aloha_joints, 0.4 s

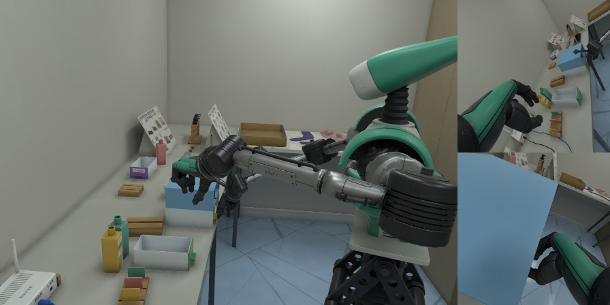R joints 59 30 -83 71 24 -77 133, 597 -224 31, 31 10 -94, 31 -95 0, 20, tips 14 29 124, 23 64 125, 6 65 125, -10 40 66, -22 39 59. L joints 58 107 -52 120 125 -37 -30, 426 338 369, 30 -18 -94, -78 53 -35, 26, tips 15 -26 124, 24 -67 125, 6 -67 125, -10 -40 66, -21 -39 59. Torso joints 384. Base. Camera 43 1054 719, 36 -89 -29, -92 -39 4
[1.014, 1.861, -0.914, 2.099, 2.175, -0.639, -0.519, 0.27, 0.015, -0.026, 0.124, 0.024, -0.067, 0.125, 0.006, -0.067, 0.125, -0.010, -0.040, 0.066, -0.021, -0.039, 0.059, 1.034, 0.517, -1.454, 1.231, 0.425, -1.351, 2.314, 0.21, 0.014, 0.029, 0.124, 0.023, 0.064, 0.125, 0.006, 0.065, 0.125, -0.010, 0.040, 0.066, -0.022, 0.039, 0.059, 0.384, 0.000, 0.000, 0.000]

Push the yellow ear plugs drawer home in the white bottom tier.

[0.979, 1.774, -0.895, 2.026, 2.110, -0.646, -0.510, 0.27, 0.015, -0.026, 0.124, 0.024, -0.068, 0.126, 0.006, -0.067, 0.126, -0.010, -0.040, 0.066, -0.022, -0.039, 0.059, 1.018, 0.577, -1.456, 1.332, 0.411, -1.384, 2.330, 0.22, 0.018, 0.029, 0.125, 0.023, 0.064, 0.125, 0.006, 0.064, 0.126, -0.010, 0.040, 0.066, -0.021, 0.039, 0.059, 0.384, 0.000, 0.000, 0.000]
